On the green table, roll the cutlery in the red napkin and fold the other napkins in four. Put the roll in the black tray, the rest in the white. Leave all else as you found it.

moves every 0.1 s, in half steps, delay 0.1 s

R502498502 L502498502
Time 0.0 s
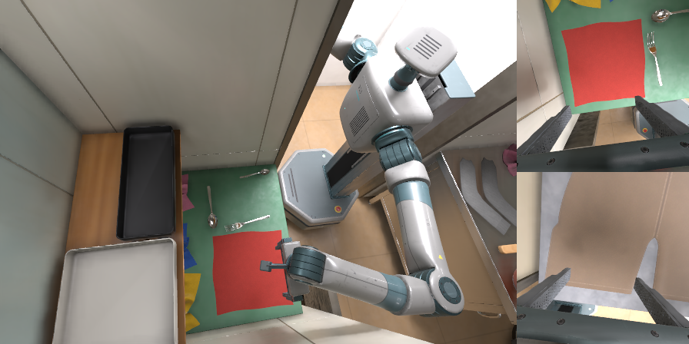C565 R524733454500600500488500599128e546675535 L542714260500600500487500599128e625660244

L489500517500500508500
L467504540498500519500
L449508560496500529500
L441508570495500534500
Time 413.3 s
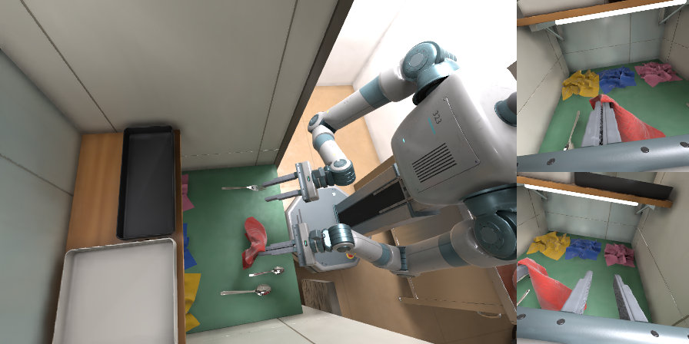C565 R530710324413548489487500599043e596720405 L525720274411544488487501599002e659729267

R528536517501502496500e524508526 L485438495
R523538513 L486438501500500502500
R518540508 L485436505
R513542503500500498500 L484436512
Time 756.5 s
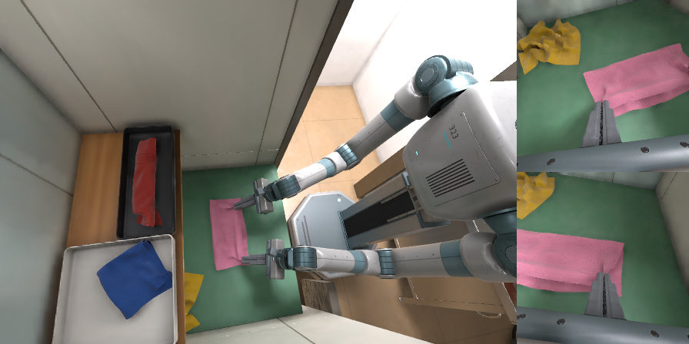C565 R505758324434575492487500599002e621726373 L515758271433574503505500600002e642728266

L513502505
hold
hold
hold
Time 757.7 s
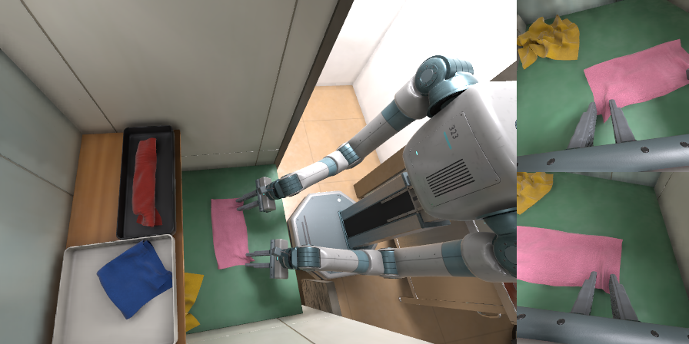C565 R508759326434575492487500599026e624726374 L518759271433574503505500600026e646728266

hold
R509478504 L504482499500498500500
R516460509 L504466499
R523448513 L499456506500498500500
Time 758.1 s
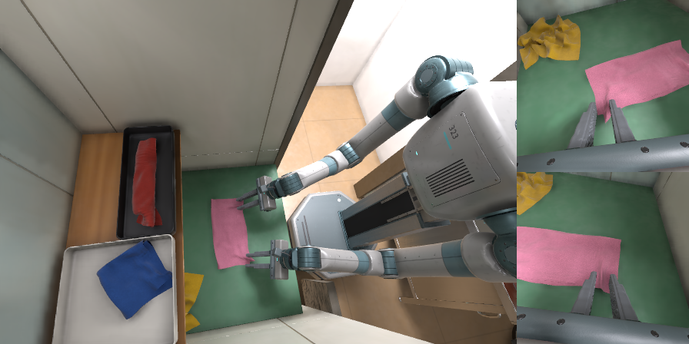C565 R508758327434575492487500599026e624727375 L518757270433574503504500600026e646728266

R528448519e507502513 L491456516500496500503
R536454525500502500500e514504516 L474466534500492500500
R544460534500504500500e525506519 L457472550500488500504
R554464542500506500500e537508519 L443480567500484500500e438482562
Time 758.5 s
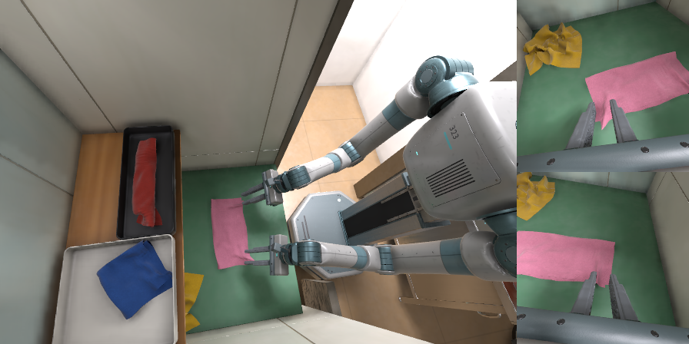C565 R514749330434575492488500599026e626727377 L515751274433574501501500600033e642727269

R557464545500506500500e541506522 L437486577500484500503e428478536
R561468546500506500500e544506523 L439492578500484500500e424478510
R559468547500506500500 L444496571500484500500e427478495
R559470547500506500500 L456506560e439480492
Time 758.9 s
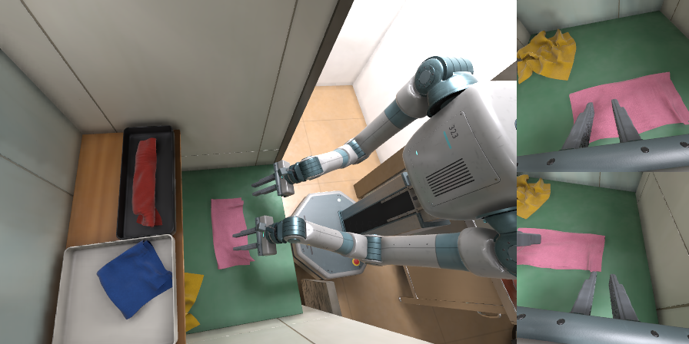C565 R524743338434575494491500600026e633728381 L504749288434575494491500600036e630724277

R557472545500506500500 L466516550e454484497
R552474542500506500500 L478526539e468488493
R544478536502506500500 L484528532e474490485
R529486522 L492520520e482494483
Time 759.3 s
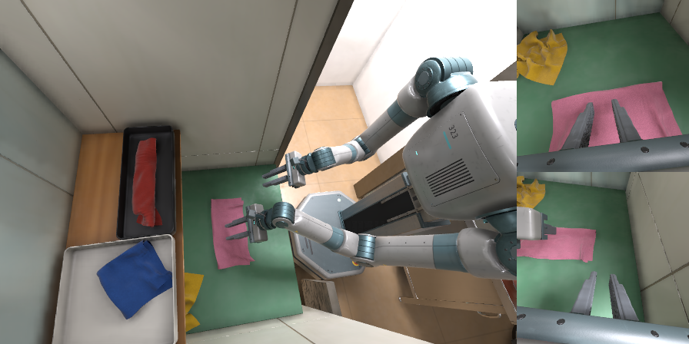C565 R534738346434575496495501600026e642729386 L497752297434575491487500599036e621721276

R514494509 Le490496490
hold
L502498500500500500500
hold
hold
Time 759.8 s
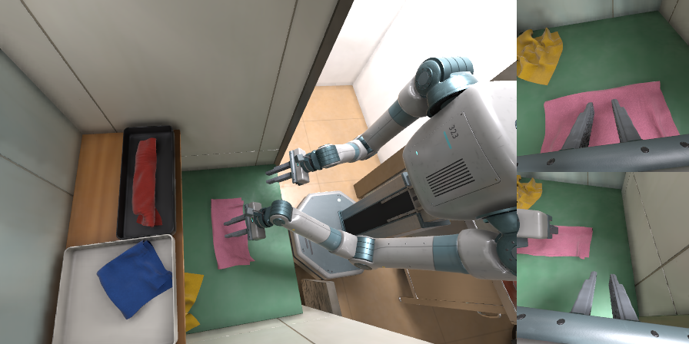C565 R536737349434575498496500600026e644729387 L496754298434575492488500599036e619720274

hold
R502498500
L502498498
hold
L504498497
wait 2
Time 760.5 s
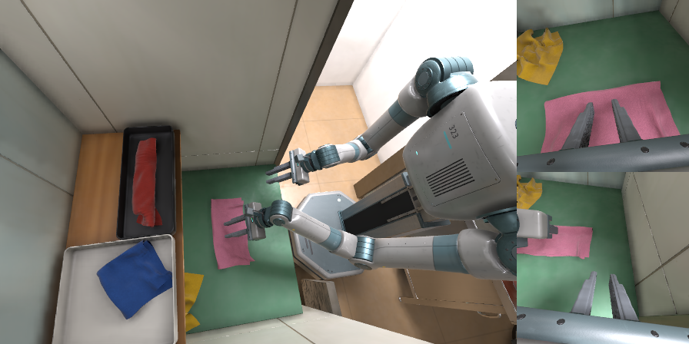C565 R536737349434575498496500600026e644729387 L496754298434575492487500599036e619720274

hold
L502508500
L502518500
L504526497
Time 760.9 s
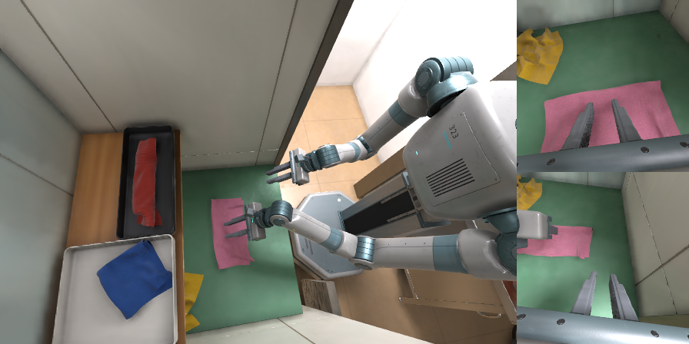C565 R536737349434575498496500600026e644729387 L497755298434575492487500599036e619720274

L504526497
L504516497
L502506500
hold
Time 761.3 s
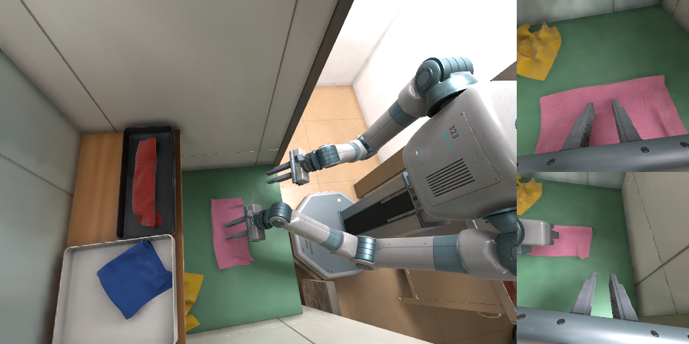C565 R536737349434575498496500600026e644729387 L497759298434575492487500599036e620721274

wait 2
L502498500
L502504500
L502508500
L502512500
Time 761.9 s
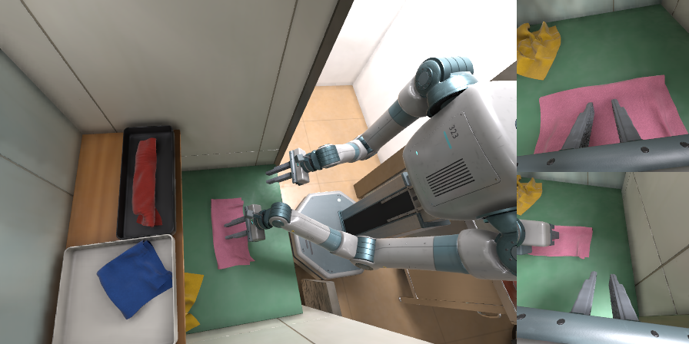C565 R536737349434575498496500600026e644729387 L497760298434575492487500599036e620721274

L502510500500500500491
L502510500500500500500
hold
L504508499
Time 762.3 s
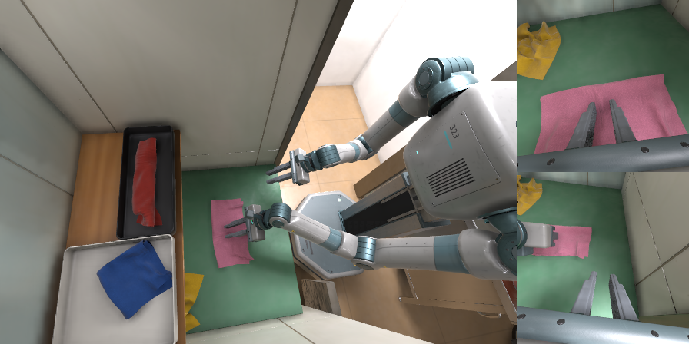C565 R536737349434575498496500600026e644729387 L497760298433574492488500599027e620721274

L504508499500500498490
L504506499
L504506499500500498491
hold
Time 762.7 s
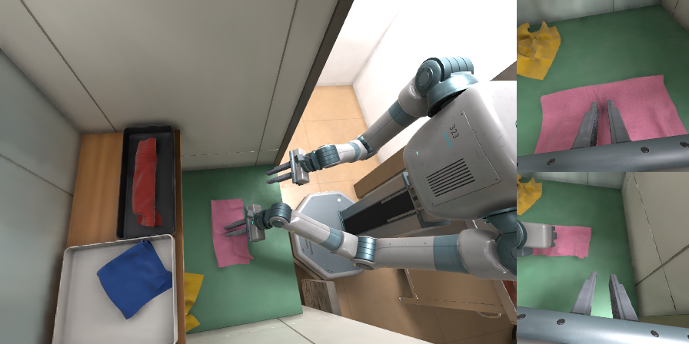C565 R536737349434575498496500600026e644729387 L497760298433574491488500599008e621721274

L504506497502500498495
hold
hold
hold
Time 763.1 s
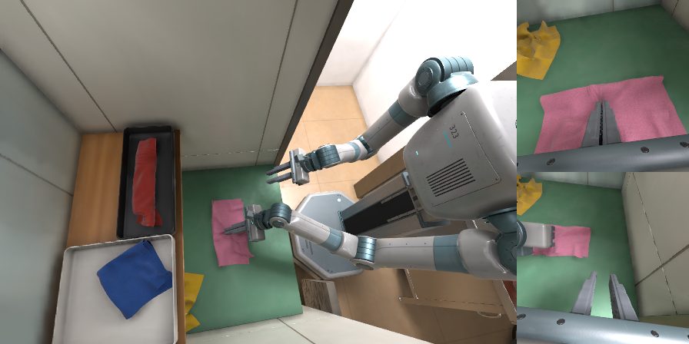C565 R536737349434575498496500600026e644729387 L497760298433574492488500599002e621721274

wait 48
L504492499
L504478499
L502462500
L500456500
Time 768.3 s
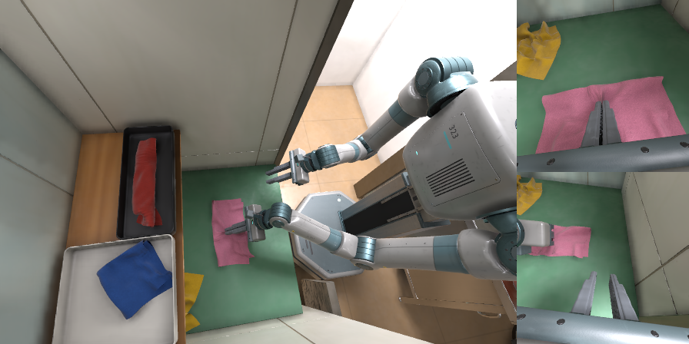C565 R536737349434575498496500600026e644729387 L497759298434575492488500599002e620721274

L502456500
L502456500
L502456500
L502460500
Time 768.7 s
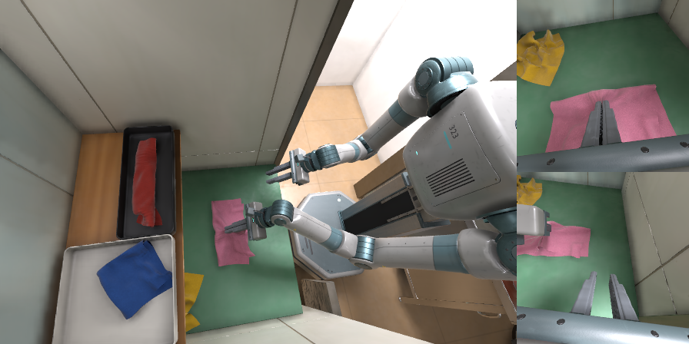C565 R536737349434575498496500600026e644729387 L497751298434575492488500599002e619720275

L502472500
hold
hold
hold
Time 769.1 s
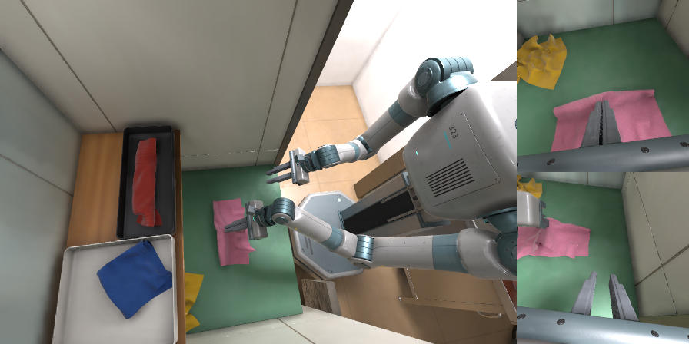C565 R536737349434575498496500600026e644729387 L497746298434575492488500599002e618720275

hold
hold
L502510500
L502520500
L502528500
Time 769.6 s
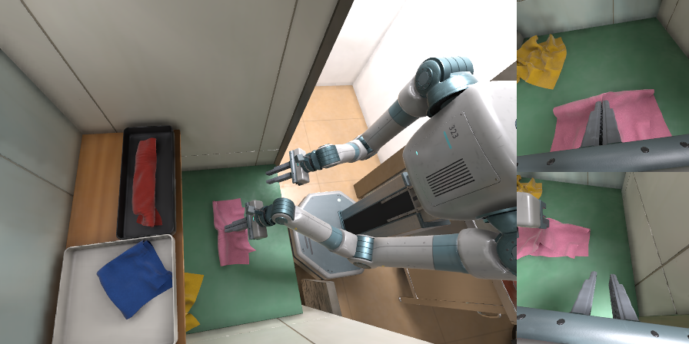C565 R536737349434575498496500600026e644729387 L497748298434575492488500599002e618720275

L502528500
L504530499
L504530499
L504530499
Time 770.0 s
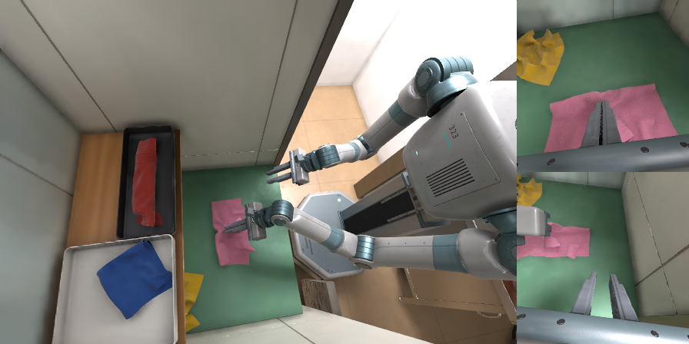C565 R536737349434575498496500600026e644729387 L497753298434575492488500599002e619720275

L502528500498500502500
L502528500
L502526500
L502518500500500500500
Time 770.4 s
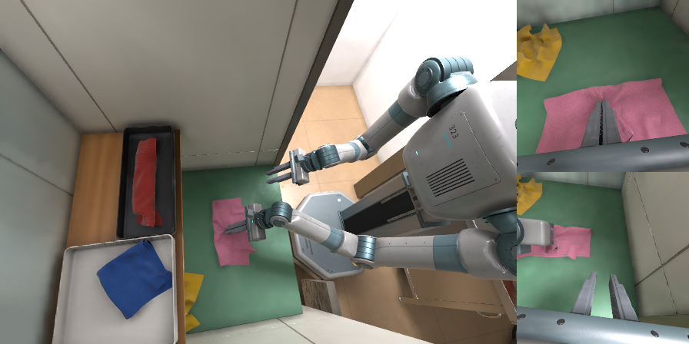C565 R536737349434575498496500600026e644729387 L497759298434574491487501599002e621721275

hold
hold
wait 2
L502500500500500500511
hold
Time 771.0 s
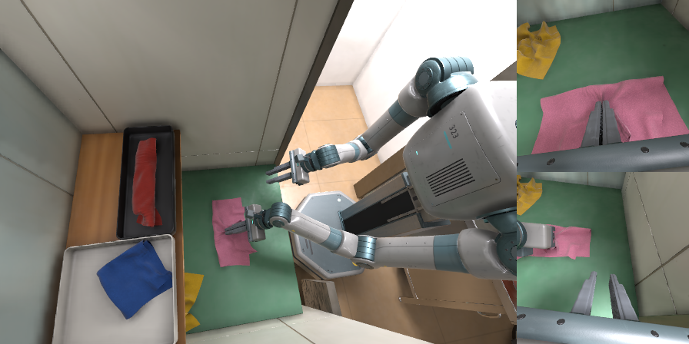C565 R536737349434575498496500600026e644729387 L497760298434574491487501599002e621721275

hold
hold
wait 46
L504500501500500500512
hold
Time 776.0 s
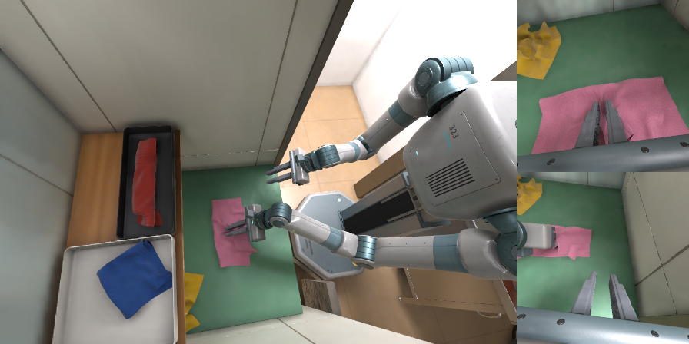C565 R536737349434575498496500600026e644729387 L497760298433574491487501599014e621721275

hold
hold
L502500500500500498513
L504500499
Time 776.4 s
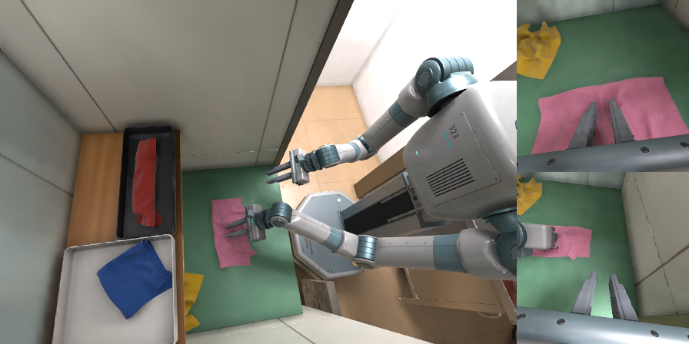C565 R536737349434575498496500600026e644729387 L497760298433574491487501599037e621721275

hold
hold
L504500499500500500512
hold
hold
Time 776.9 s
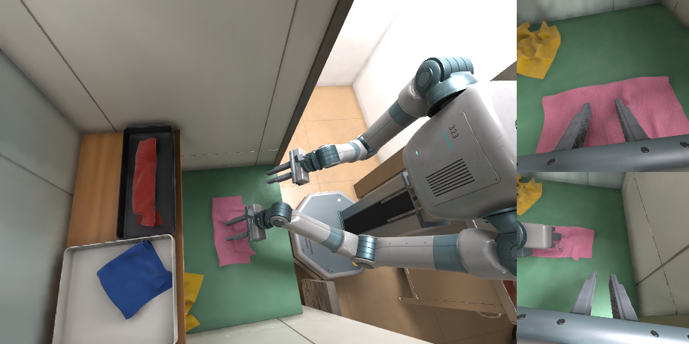C565 R536737349434575498496500600026e644729387 L498760298434574491487501599050e621721275

hold
L504500501500500500513
hold
hold
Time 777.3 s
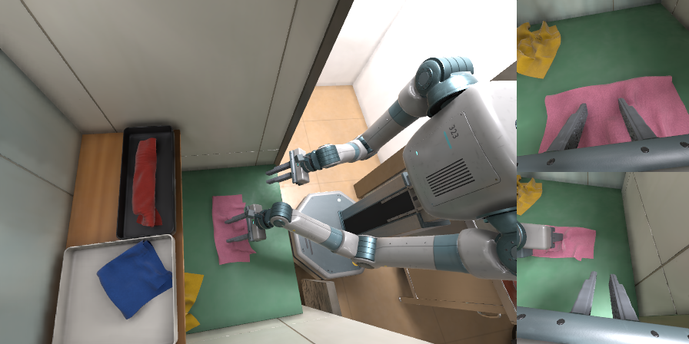C565 R536737349434575498496500600026e644729387 L498760298434574491487501599062e622721275

hold
L502500500500500500513
L504500499
hold
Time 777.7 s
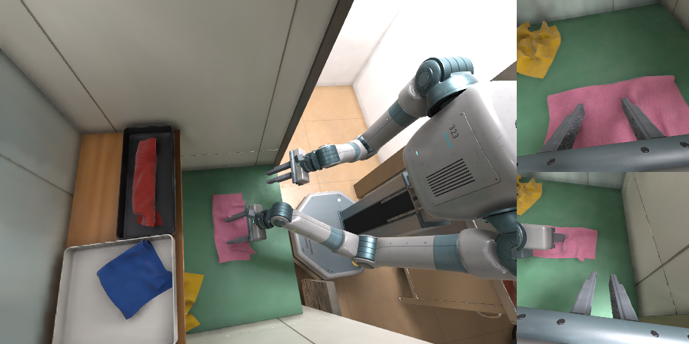C565 R536737349434575498496500600026e644729387 L498760298433574491487501599075e622721275

hold
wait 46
L502500500500500498512
L504500499
hold
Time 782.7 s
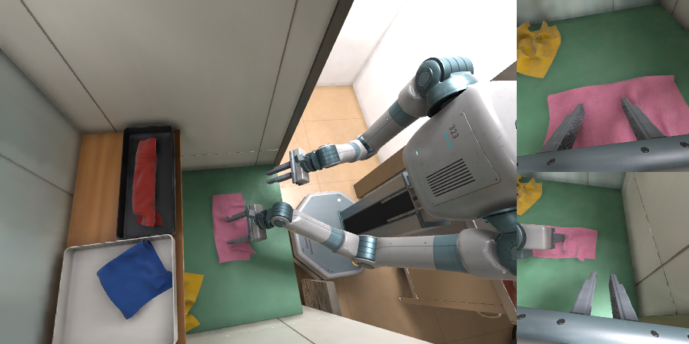C565 R536737349434575498496500600026e644729387 L498760298434574491487501599077e622721275

L502500500500500500500
L502500500500500500513
hold
L504500499
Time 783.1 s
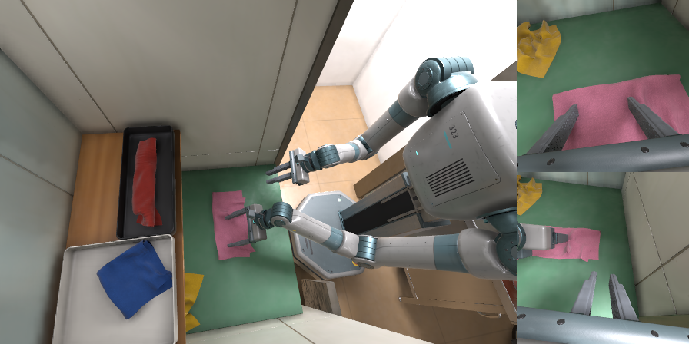C565 R536737349434575498496500600026e644729387 L498760298434574491487500599100e622721275

hold
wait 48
R517492503 L503486504500502500500
R534484505 L505472505500504500500
R546478507498500502500 L506464511500506500500e494500493
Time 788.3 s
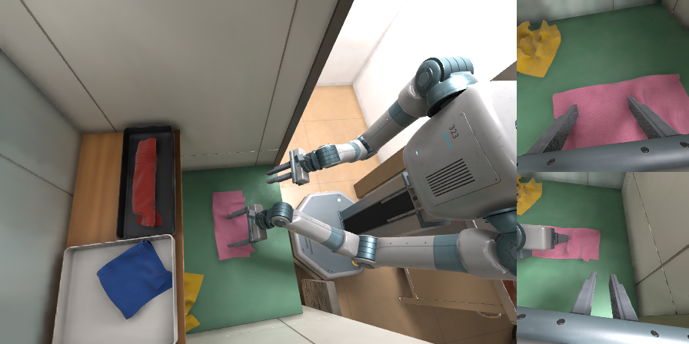C565 R537737349434575498496500600026e645729387 L499760298434575491487500599100e622721275

R549476508 L510466516500506500487e495500495
R547478509 L514476528500506500500e499500504
R543480509 L518484539500506500488e505500513
R530486506 L521492551500508500500e508500519
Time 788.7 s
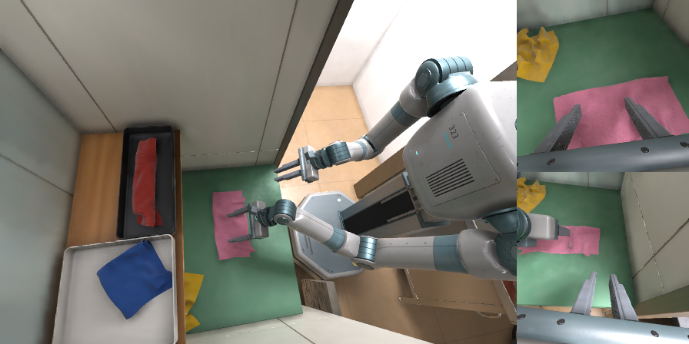C565 R545733350433574497496501600026e651729388 L500755301434575494491500600087e622722275

L524496556500508500487e506500509
L524500556500508500500e506500507
L522504548500506500500e506502507
L516510537e503502504
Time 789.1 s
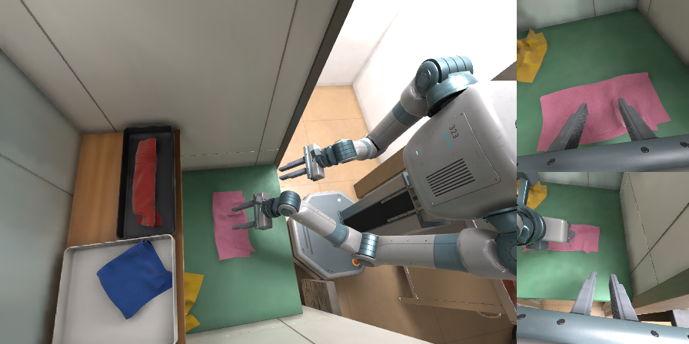C565 R549731351433574497496500600026e654729389 L504754311433575497496501600062e624722277

L512514526e499500496
L507516515e495500487
L506518507e494500483
L504520501e497500484
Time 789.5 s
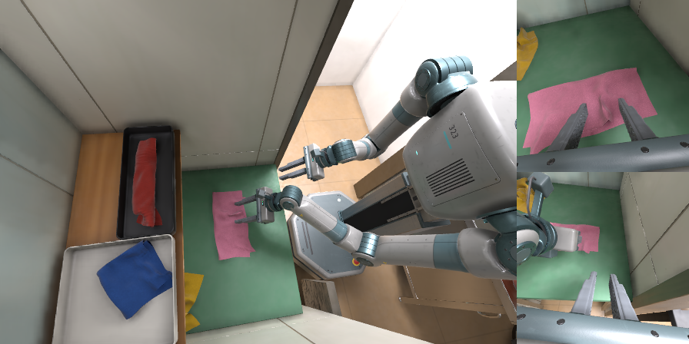C565 R548731351433574497496500600026e654729389 L506756317433575498497501600062e624722277

L502520502
L502514500
hold
hold
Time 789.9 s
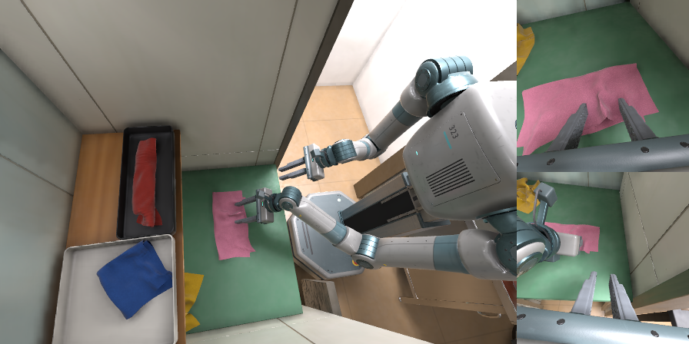C565 R548731351433574497496500600026e654729389 L506760317433575498497501600062e623722275

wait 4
R502498498
hold
hold
hold
L503500504500500500508
L501500506500500500516
